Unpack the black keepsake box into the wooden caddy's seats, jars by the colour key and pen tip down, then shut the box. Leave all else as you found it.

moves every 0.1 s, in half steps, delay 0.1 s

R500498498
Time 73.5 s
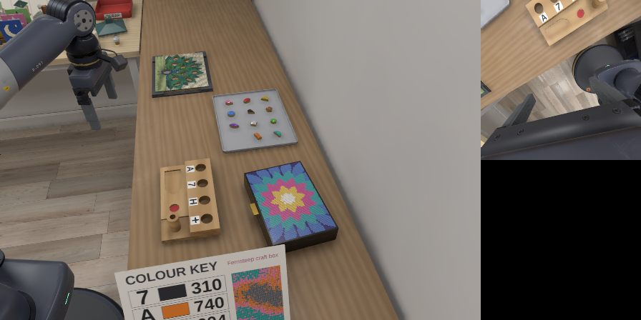C545 R414636426500600499494499400110e366593359

R500496498
R500486498e500488500
R498474498e500472500
R498462498e500462500
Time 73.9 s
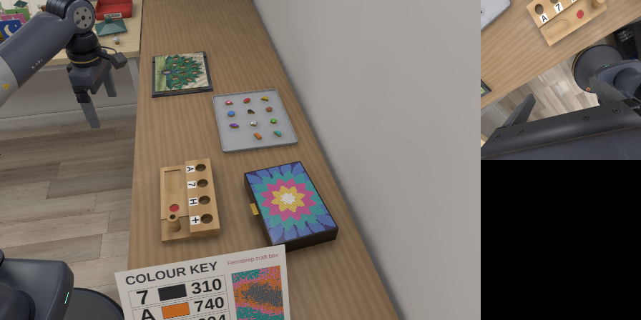C545 R414633426500600499494499400110e366590359

R498452498e500460502
R500446498e502460502
R500452498e502460502
R500458498e500460500
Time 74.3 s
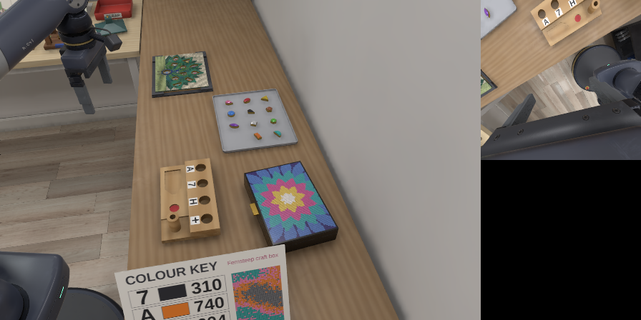C545 R414622426500600499494499400110e366581360

R498462498e500458500
R498462498e500458500
R500458498e500458500
R500454498e500458500
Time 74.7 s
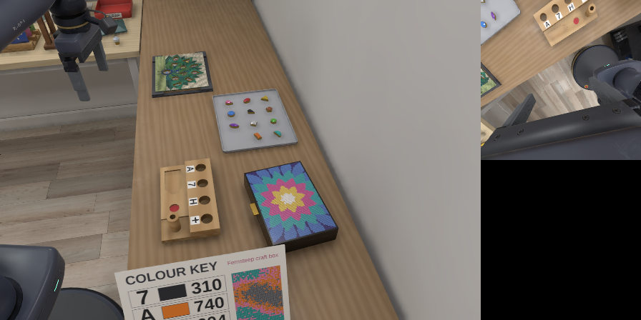C545 R414613426500600499494499400110e366572359

R500456498e500458500
R498458498e500458500
R498458498e500458500
R500458498e500458500
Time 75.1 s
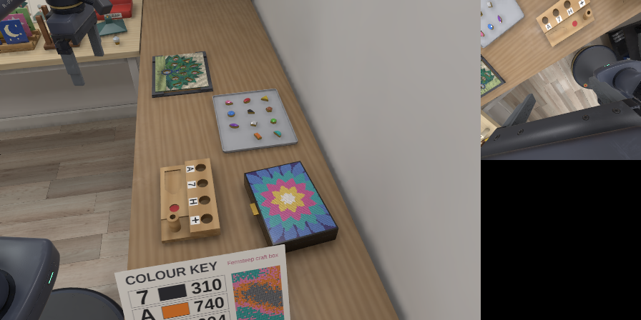C545 R414604426500600499494499400110e366563359

R500456498e500458500
R500460498e500458500
R498472498e498458498
R498486498e498476498
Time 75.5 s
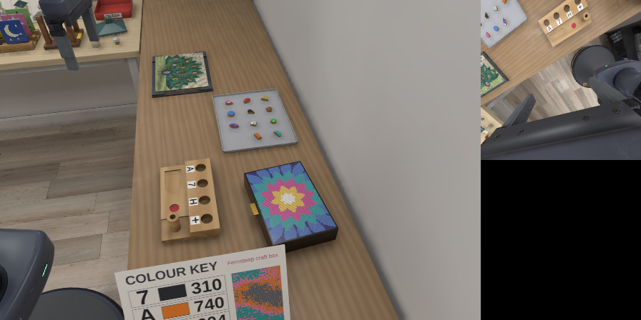C545 R414596426500600499494499400110e366554359

hold
R500498498
hold
hold
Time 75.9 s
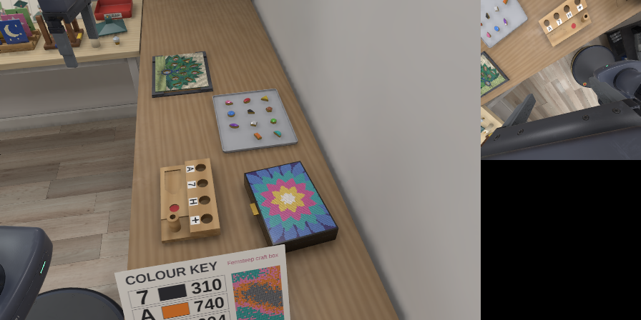C545 R414596426500600499494499400110e366553359

R501498496
R503496488
R507496475
R518506450502498498500
R529520427504498497460
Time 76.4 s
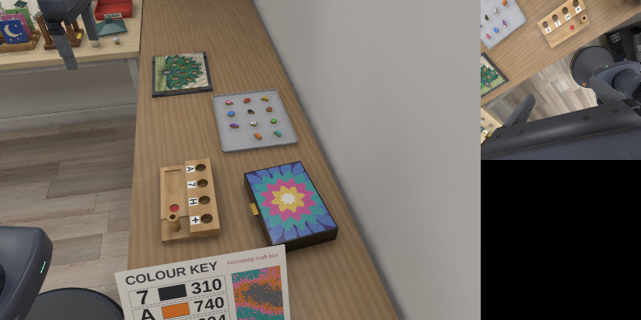C545 R416596421500600500495500400110e364552355

R533530415504498497460
R536534410504498497460
R536534410502498496460
R536534408502496496460
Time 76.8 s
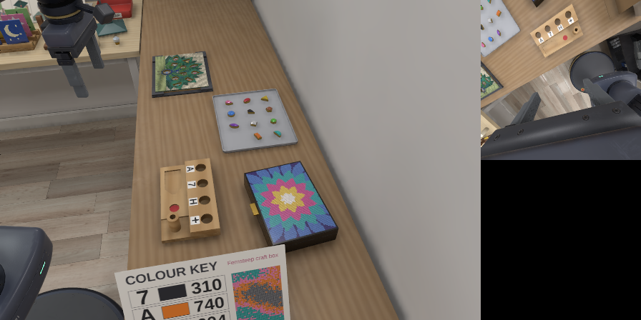C545 R424604402502600503496503400078e359550345

R536536410502496496500
R536536410502498496500
R536536410502498496500
R536534410502498496500
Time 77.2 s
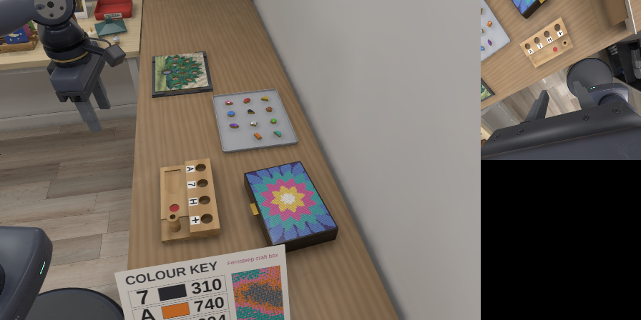C545 R431612382504600506499506400047e354549339

R538536410502498496500
R538536410502498496500
R536536410502498496500
R536536410502496496500
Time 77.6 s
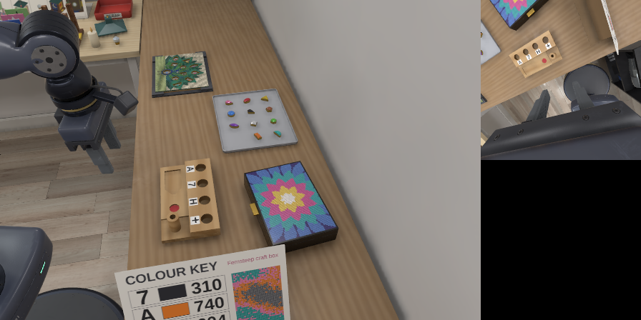C545 R439620363506599509501509400047e354549338

R538536410502496496500
R538536410502498498500
R536536410502498498500
R538534410502498496500
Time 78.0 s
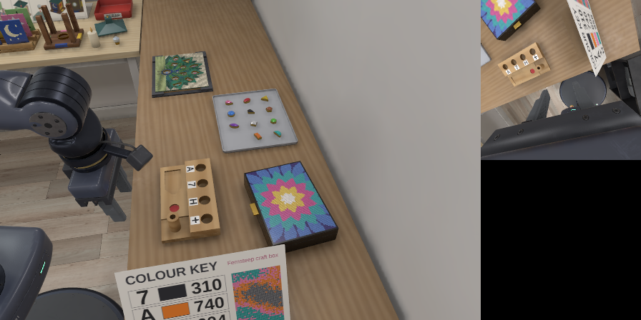C545 R446628344507599512504512401047e360549337

R535532412502498496500
R533528417502498496500
R526522437
R520514454500498498500
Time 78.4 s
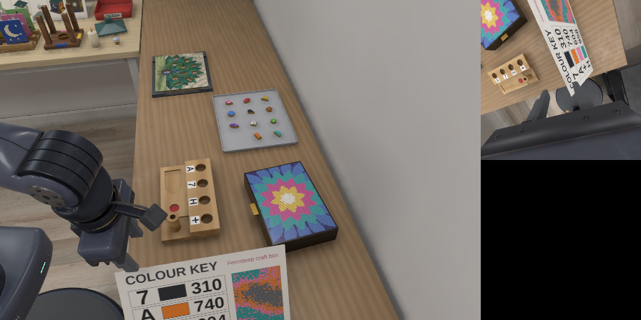C545 R453634327509598515505514401047e369551333

R509506475
R503502490
hold
hold
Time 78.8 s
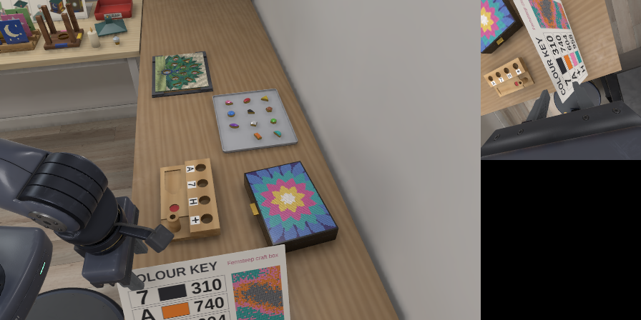C545 R455635323510598515506514401047e371551332

hold
hold
hold
R498498500
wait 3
B503502502
B511508509
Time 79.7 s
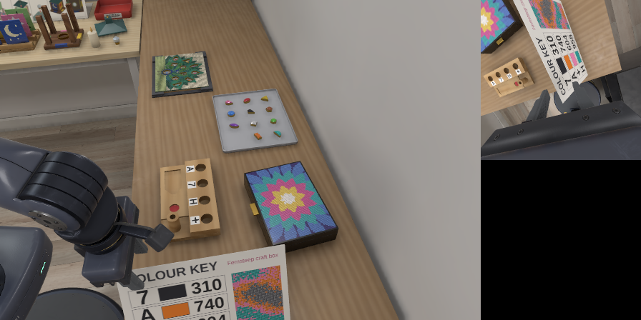C545 R455635324510598515506514401047e371551332

R500500500 B522516519
B533525528
B540531535
B544535539
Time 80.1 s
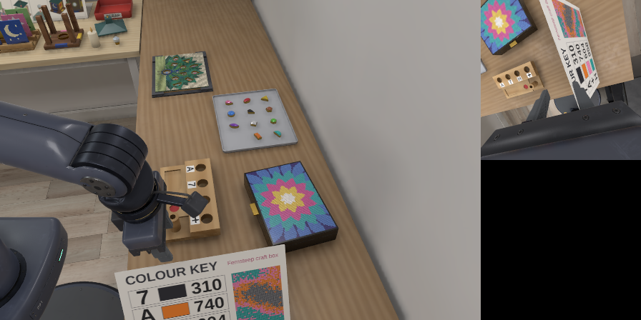C545 R469635342509598516514514402047e384551344

B547536541
B546535540
B541532536
B533526530
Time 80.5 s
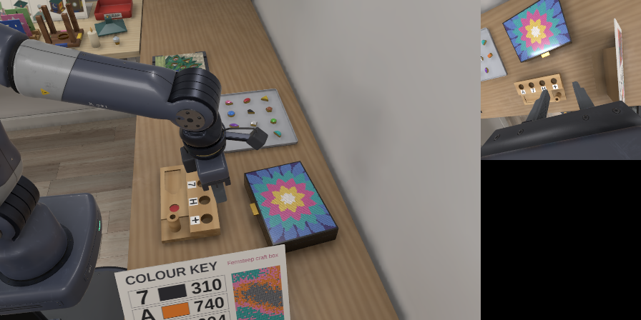C545 R488635372506598516525514404047e403551364

B524518522
B513509512
hold
hold
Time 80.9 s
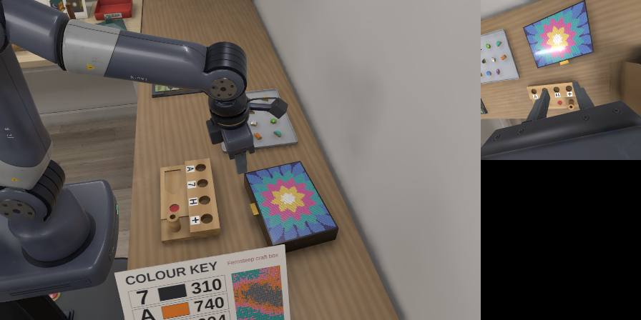C545 R493635383506598516529514405047e409551372

hold
hold
R500504500
R500512500
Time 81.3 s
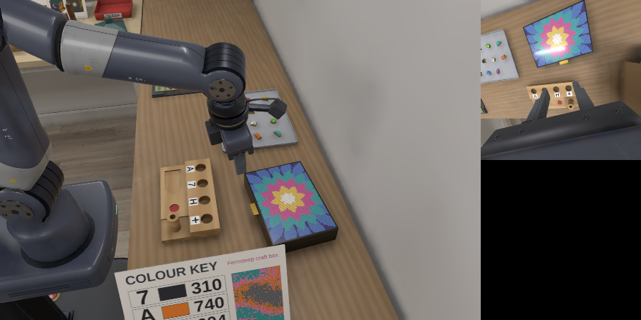C545 R493636383506598517529514405047e409551372

R503540503
R507570505499500497500
R509586505498502489500
R509590504497504480500
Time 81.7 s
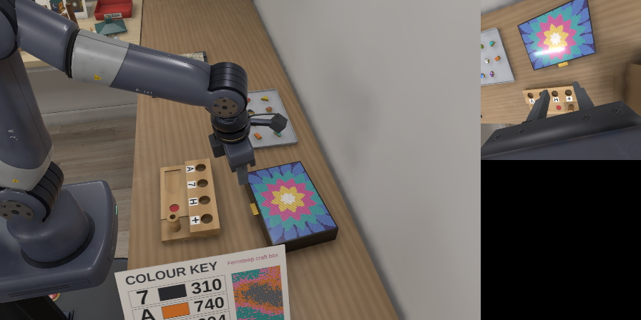C545 R494649384509598516530512405047e414553372

R509590504494504476500
R510588506493502474500
R508578507494502476500
R504564506497502480500
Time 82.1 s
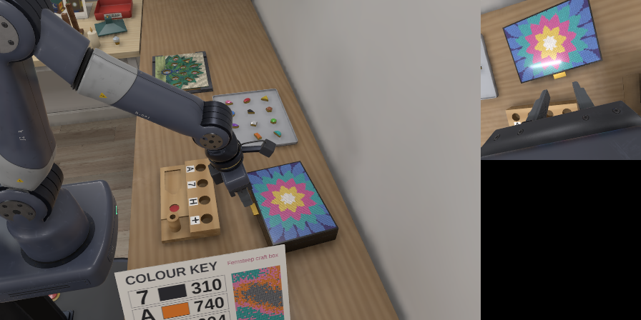C545 R496668385526596511529503404047e419554374

R505546504499502487500
R507530503498502493500
R506516502
R502506501
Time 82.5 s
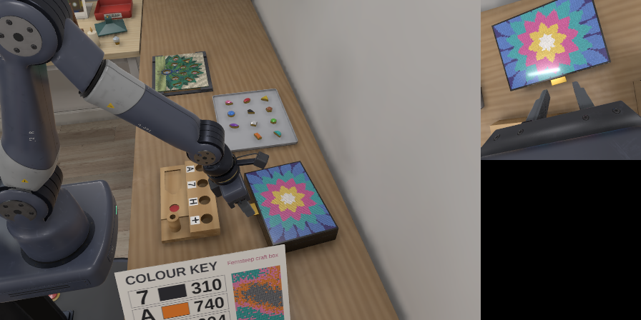C545 R498676386533594510528500404047e424556375

hold
hold
R504508501
R509520505
R510526506
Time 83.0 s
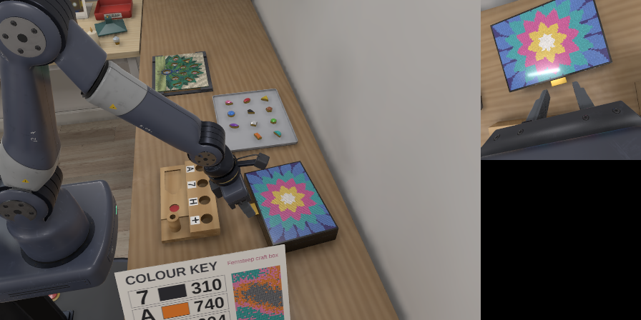C545 R498677387533594510528500404047e426557375

R509526505
R507522503
R506518502
hold
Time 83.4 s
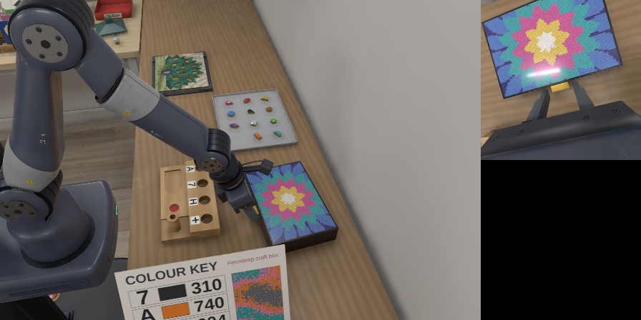C545 R501683388533594510528500404047e431560376

R500502500
hold
R498500499500500500486
hold
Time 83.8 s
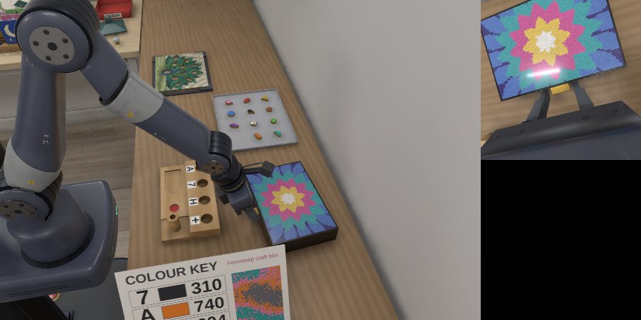C545 R501684388533594510528500404045e432560376

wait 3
R499498497500500500497
hold
hold
R500498500500500500504
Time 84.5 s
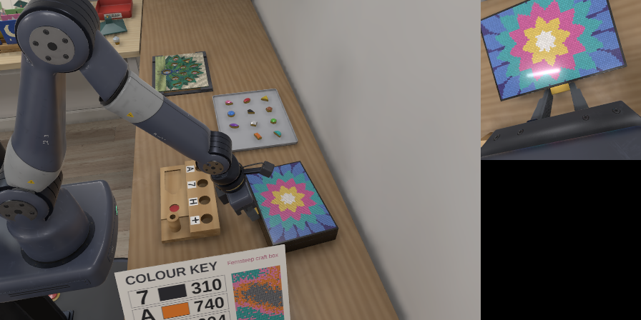C545 R501684388532594510528500404036e432560376

hold
R498498499
R498496499
R499494497501500498493
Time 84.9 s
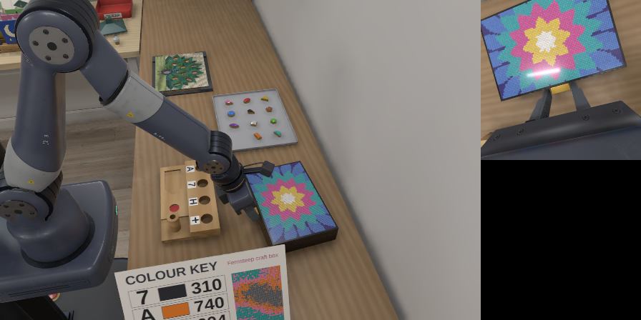C545 R501683388532594510528500404040e431560376

hold
R498500499500500500500
hold
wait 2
R500484500
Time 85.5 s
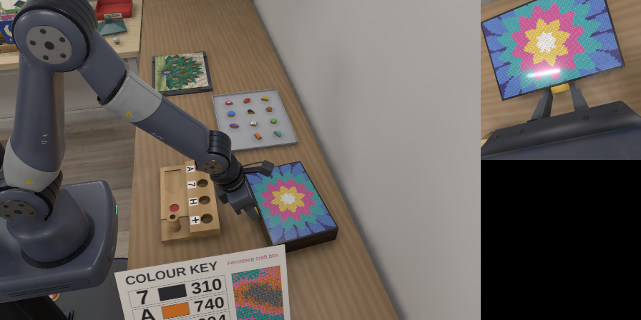C545 R501683388533594510528500404036e431560376

R502466501
R509444504500500500500
R516430504
R523426507502500501500
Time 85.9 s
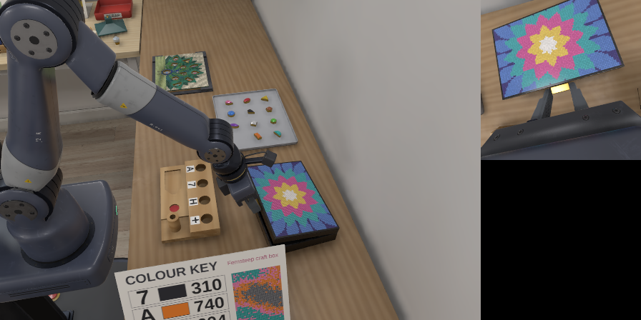C545 R503672389532594509528500404036e425557376

R529428509
R536432512500500500500
R542436514
R548442514
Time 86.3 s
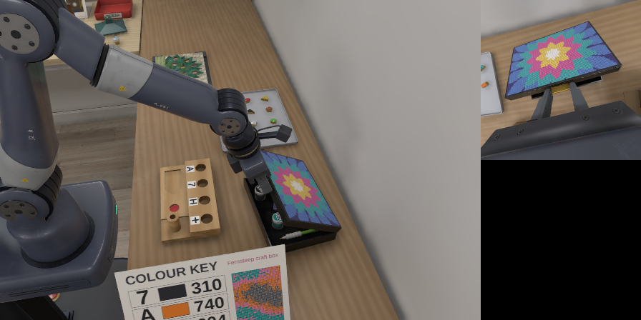C545 R510658391531595509528500404035e422556376

R554446516500498500500
R557452518
R561458519500500500500
R565466521
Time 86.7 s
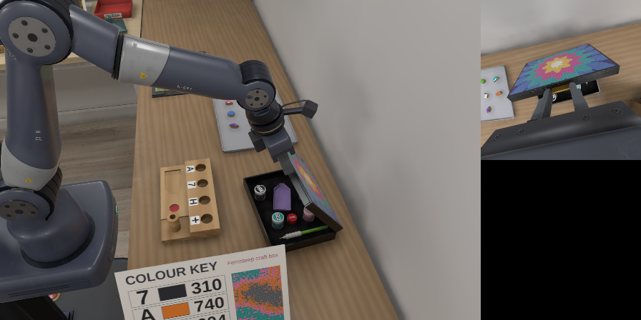C545 R522647394530595508528500404036e428558377

R567472521
R569480522502500501500
R571486523
R572494523500500500500
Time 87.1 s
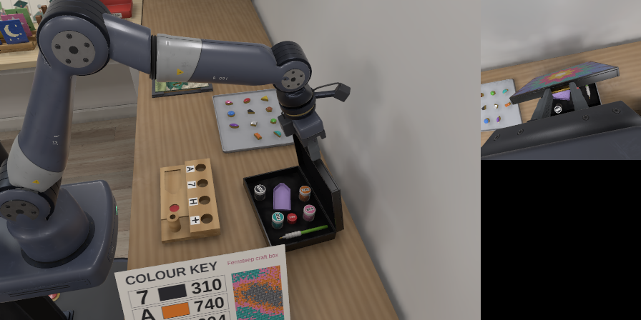C545 R538642399529595509528500404036e440566380

R569500522
R559506518
R547508516502500501500
R534506511
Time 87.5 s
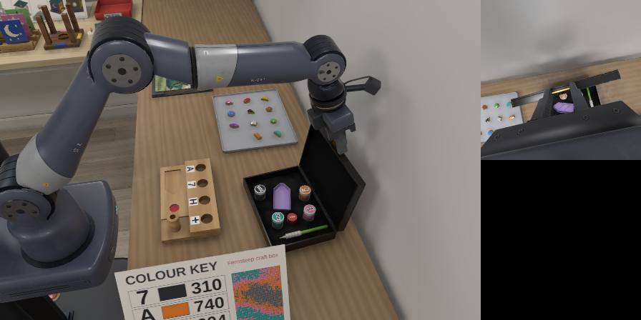C545 R551644403528596508528500404036e452576383

R525506507
R518504505
R514502503
R506500502
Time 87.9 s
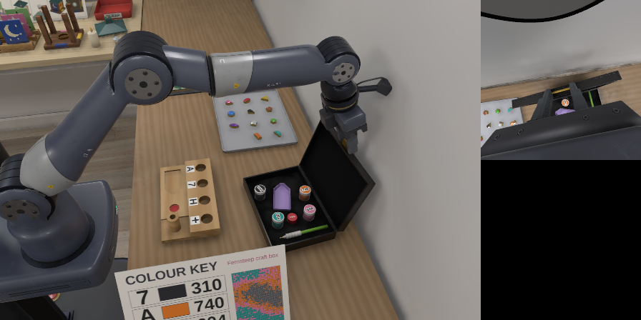C545 R556645404528596508528500404036e457581384

hold
R498498499
hold
R498498499500500500509
hold
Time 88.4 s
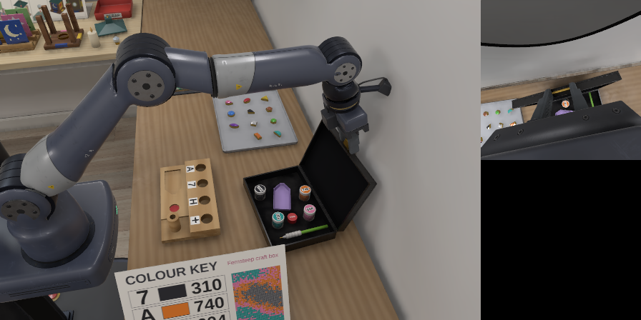C545 R556645405528596508528500404036e457582384

hold
hold
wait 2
R494486498
R486476492
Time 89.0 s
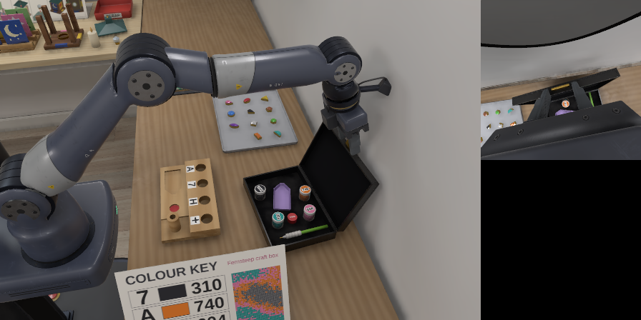C545 R556645405528596508528500404045e456581384

R466490483499500502500
R444514472498500506500
R426536463498500510500
R418552456496500516490
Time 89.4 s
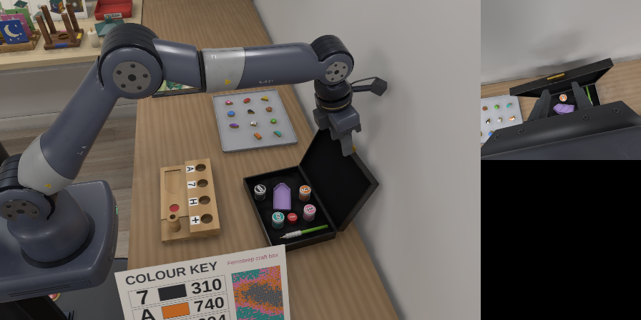C545 R547645400526596507528500404045e449573381

R419562454495500518500
R421566455494500517500
R425568454494500517500
R429570456495500519500
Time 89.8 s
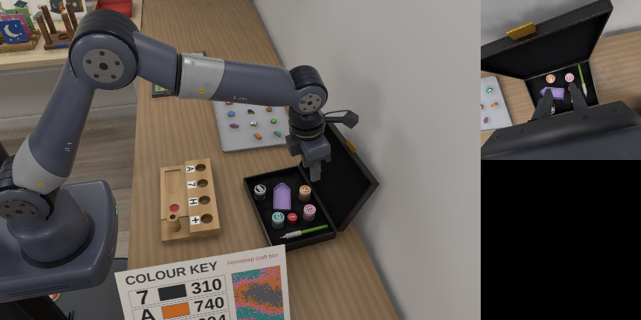C545 R530659391514599504528500404035e444569378

R437570457495500518500
R449566465494500515500
R466552476496500511500
R483538487
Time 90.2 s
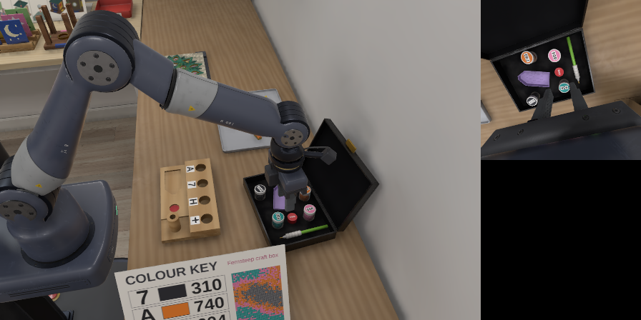C545 R518674383502600500528500404035e446570376

R493520495499500502500
R498506499
R500500500
hold
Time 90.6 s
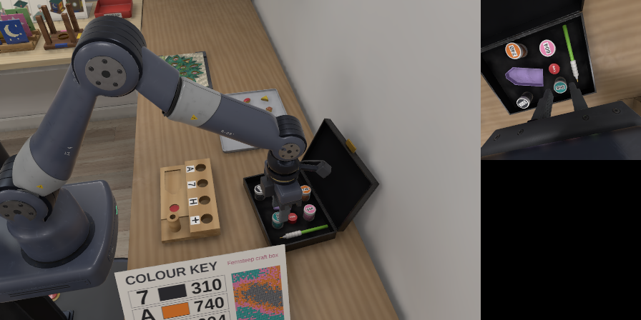C545 R517678382500600500529500404035e447571376

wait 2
R496508500
R496518500
R496526500
R496526500
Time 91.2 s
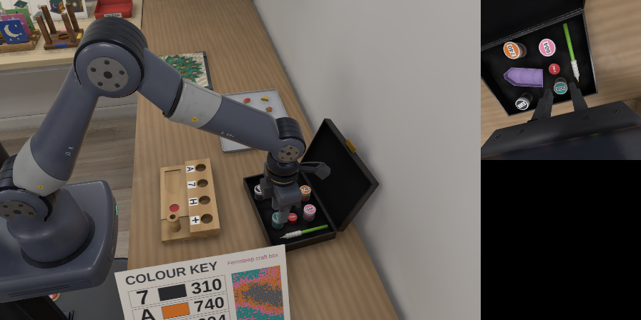C545 R516681382500600500528500404035e449572377

R498522499
R498516499
R498508499
hold
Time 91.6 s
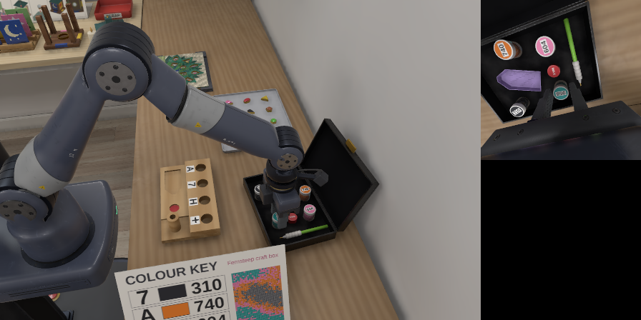C545 R516685382500600500529500404035e450574377

hold
R499498497500500500489
hold
hold
hold
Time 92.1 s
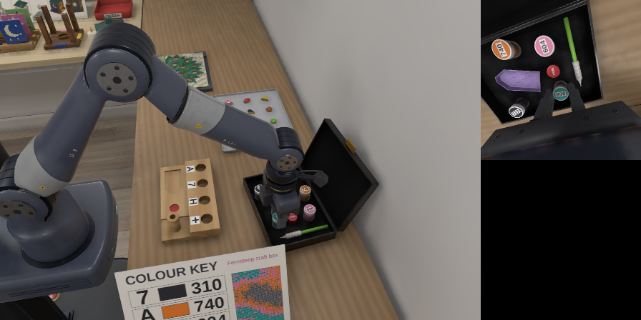C545 R516685382500600500529500404027e450574377

hold
R498500499500500500496
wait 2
R498484499
R497466501
R486452508
R470450516
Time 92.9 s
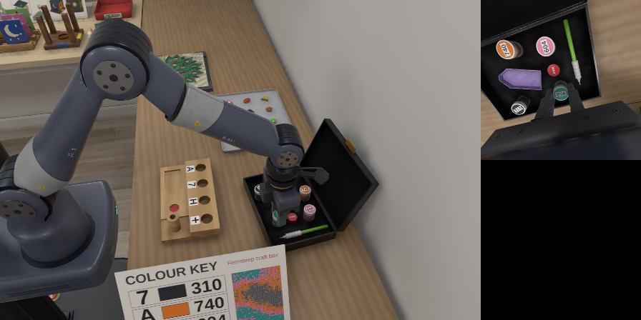C545 R516681383500600500528500404027e447571377

R443456525
R418468531
R403480529
R398490527
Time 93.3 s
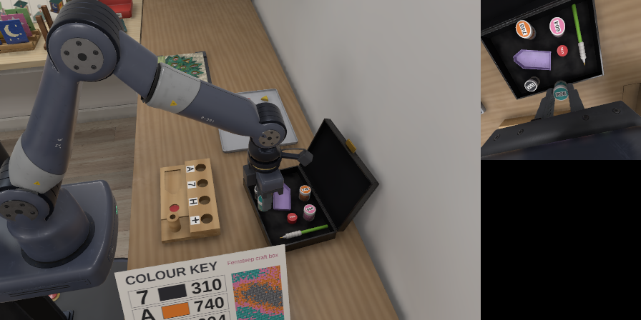C545 R502673389500600500529499404027e434562379

R394498524502500501500
R398504521
R406508517
R418512513
